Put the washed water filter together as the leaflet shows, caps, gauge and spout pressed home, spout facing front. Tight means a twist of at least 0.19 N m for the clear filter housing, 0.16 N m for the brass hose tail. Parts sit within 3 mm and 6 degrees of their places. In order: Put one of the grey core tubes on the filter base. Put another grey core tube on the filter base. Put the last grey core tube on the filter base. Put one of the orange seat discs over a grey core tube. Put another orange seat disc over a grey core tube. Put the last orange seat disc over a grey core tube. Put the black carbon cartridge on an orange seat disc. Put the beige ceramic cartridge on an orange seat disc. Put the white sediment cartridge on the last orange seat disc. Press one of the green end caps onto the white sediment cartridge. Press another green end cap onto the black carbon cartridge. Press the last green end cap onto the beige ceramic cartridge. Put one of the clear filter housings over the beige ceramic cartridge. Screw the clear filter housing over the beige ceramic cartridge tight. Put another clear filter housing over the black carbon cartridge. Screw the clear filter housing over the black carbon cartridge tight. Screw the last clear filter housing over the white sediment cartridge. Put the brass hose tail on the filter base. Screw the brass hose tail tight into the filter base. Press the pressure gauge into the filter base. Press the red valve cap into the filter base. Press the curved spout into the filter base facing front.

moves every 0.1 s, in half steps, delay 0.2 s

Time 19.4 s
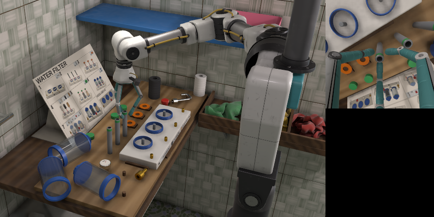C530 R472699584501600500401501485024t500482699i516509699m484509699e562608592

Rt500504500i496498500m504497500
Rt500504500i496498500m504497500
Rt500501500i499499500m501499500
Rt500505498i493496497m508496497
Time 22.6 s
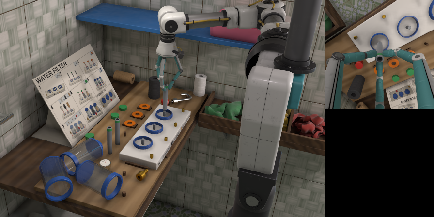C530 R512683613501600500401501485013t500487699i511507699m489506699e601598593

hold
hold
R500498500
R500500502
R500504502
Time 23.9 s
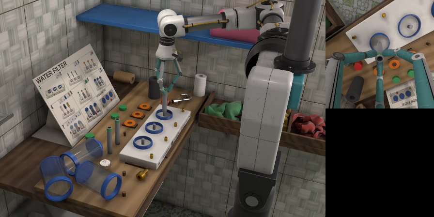C530 R512687613501600500401501485013t500487699i512506699m489506699e600599593

R503512496
R503512496502500502500
R503510494
R505510495
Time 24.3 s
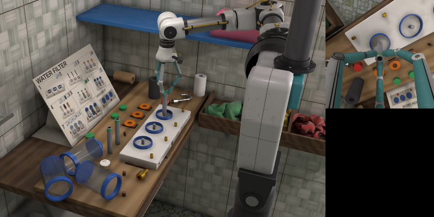C530 R512689614501600500401501485013t500487699i512506699m489506699e600599593

R503508494500500502500
R503506496
hold
hold
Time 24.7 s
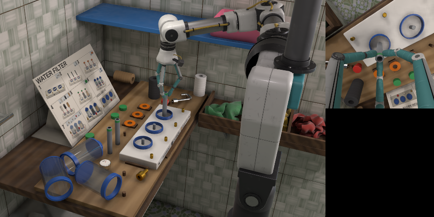C530 R512691613500600500401500485013t500487699i512506699m489506699e600600593

hold
Rt500510496i486492494m514492494
R500498498500502500500t500504499i494497498m506497498
Rt500499500i501500500m499500500
R500494498502500500500t500499500i501500500m499501500
R501476496t500498500i502501500m499501500
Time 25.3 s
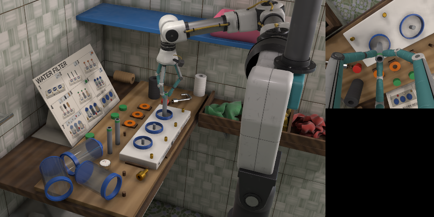C530 R512691613500600500401500485014t500486699i512507699m488507699e601600593

R501454496t500498500i502501500m499501500
R493442491t500496500i504502500m496502500
R483444481t500495500i505503500m494503500
R457458463t500496500
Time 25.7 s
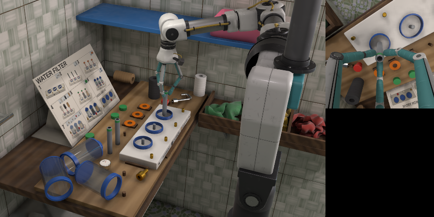C530 R512687613499600501401500485020t500483699i514508699m486508699e601599593

R433472444e444500510
R412488425t500499500e420504511
R402498411e408506509
R399510404498500500500
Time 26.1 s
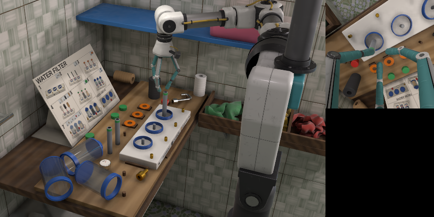C530 R504681607500600501401500485030t500479699i519511699m481511699e594599594

R399518400
R401522401
R404524399500500500500
R409526400
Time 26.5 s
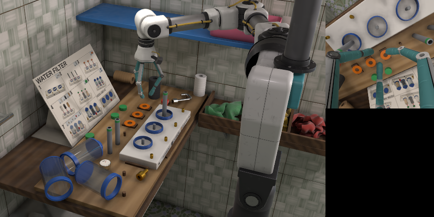C530 R487683591500600500401500485031t500478699i519511699m481511699e576601594

R417528403e406518482
R433524419
R450516438
R471508463
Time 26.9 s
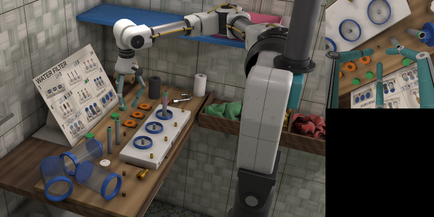C530 R472688575501600501401501485031t500478699i519511699m481511699e559605591

hold
hold
hold
hold
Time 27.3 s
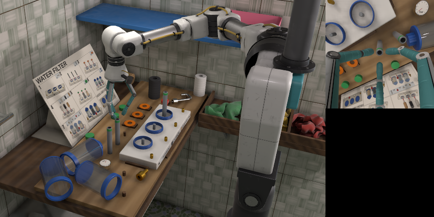C530 R466690569501600500401501485031t500478699i519511699m481511699e555606590

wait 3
R502498498
hold
hold
R503514496
R503532496
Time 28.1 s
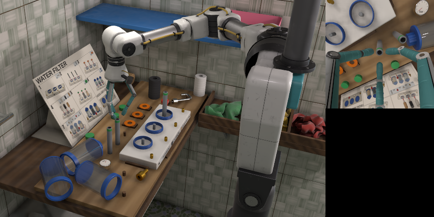C530 R466690569500600500401500485031t500478699i519511699m481511699e555606590

R503548496
R500548498
R500534498
hold
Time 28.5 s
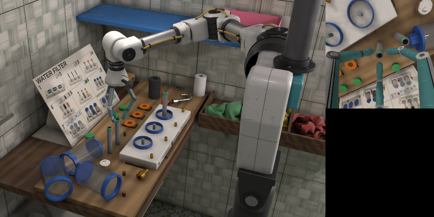C530 R467697569501600500401501485031t500478699i519511699m481511699e555608590

hold
R503498496
hold
hold
Rt500503500i496498500m504498500
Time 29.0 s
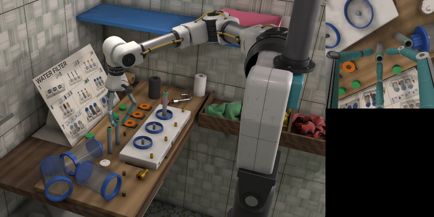C530 R467699569500600500401500485031t500478699i519511699m481511699e554609589

hold
Rt500503500m504498500
Rt500503500i496498500m504498500
Rt500503500m504498500
Rt500503500i496498500m504498500
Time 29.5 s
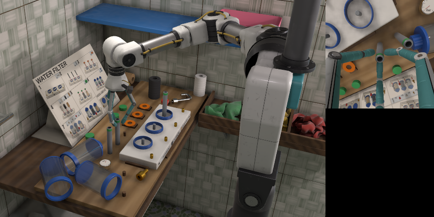C530 R467699569500600500401500485022t500482699i515509699m485509699e554609589

Rt500503500i496498500m504498500
Rt500499501i500499500m500499500
Rt500504499i494496498m507496498
Rt500509497i488493495m513492495
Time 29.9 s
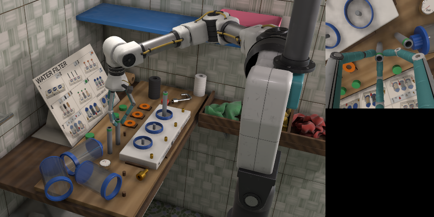C530 R467699569500600500401500485016t500484699i512507700m488507700e554609589

Rt500514495i483491493m517490493
hold
R501484496i485490493m515491493
R501464496t500512496
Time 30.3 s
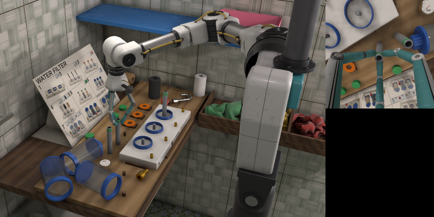C530 R467699569500600500401500485013t500485699i511507699m490506699e555609589

R506444499t500508498i491492496m509494496
R516436504
R538434516
R567438528e572466521
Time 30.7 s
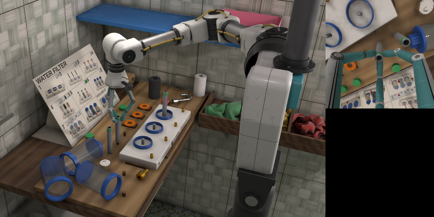C530 R467693569500600500401500485013t500485699i511507699m490506699e556607590

R593448540
R612460549
R618474553
R615488555
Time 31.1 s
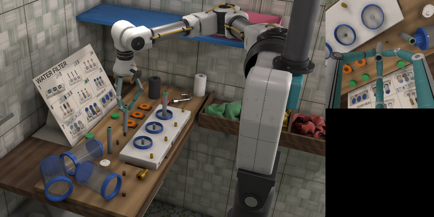C530 R478684575500600501401500485014t500485699i511506699m490506699e571602594

R600498547
R576504533
R550504519500500498500
R527502510
